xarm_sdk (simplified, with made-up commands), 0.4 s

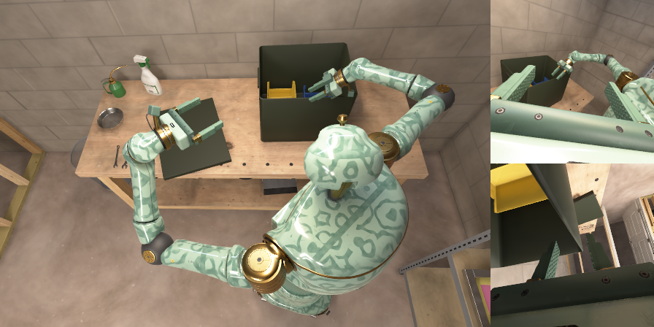R 410 -420 359, 54 54 -65, -71 71 0, 44. L 422 77 670, -10 -99 -7, -99 9 8, 110. Camera -69 326 1327, 39 -29 -87, -68 -73 -6
right.set_servo_cartesian([409.6, -420.0, 358.8, 179.7, 49.6, -135.1])
right.set_gripper_position(338)
left.set_servo_cartesian([422.3, 76.6, 670.4, 131.2, -83.9, -46.8])
left.set_gripper_position(850)

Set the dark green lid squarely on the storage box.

right.set_servo_cartesian([409.7, -419.9, 339.7, 179.8, 49.6, -135.0])
left.set_servo_cartesian([422.4, 76.7, 670.4, 131.2, -84.0, -46.7])
